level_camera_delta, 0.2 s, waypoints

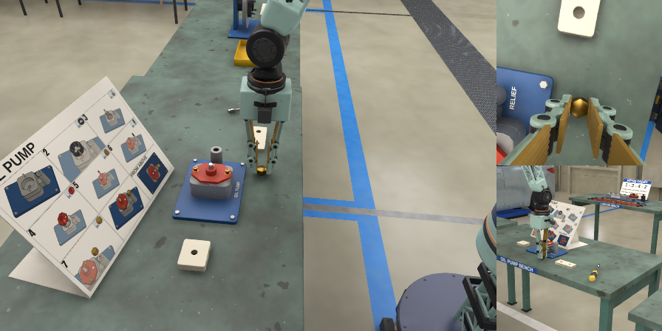R 50 653 811, 0 100 0, 100 0 -6, 24. Camera 691, 1 63 78, 100 -2 0

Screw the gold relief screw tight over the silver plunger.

R500495500500500500476
